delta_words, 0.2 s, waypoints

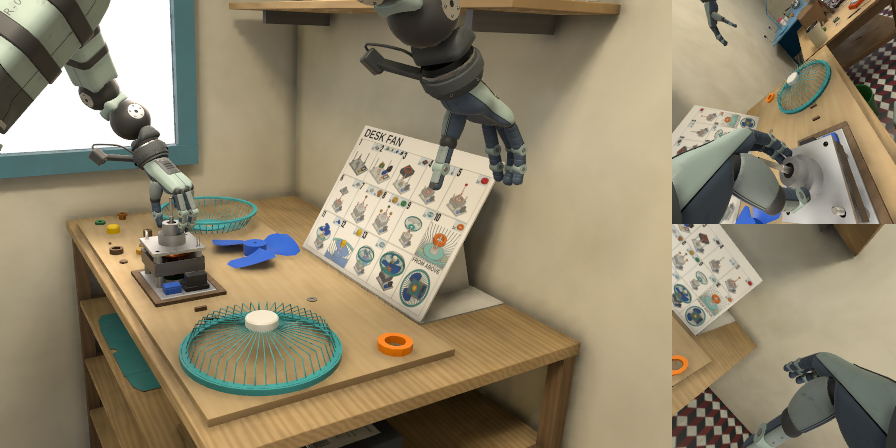R 159 157 703, 0 100 0, 86 0 52, 81, tips 13 -10 103, 18 89 104, 3 90 105, -11 90 102. L -281 349 1088, 1 100 -1, -89 1 47, 40, tips 12 -13 104, 20 -66 106, 6 -66 106, -8 -34 55. Base. Camera 469, 1 30 96, 100 -4 0

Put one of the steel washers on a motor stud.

R right 0 tipaway 0 L up 20t500500500i500500500m500501500r500500500 B500500500
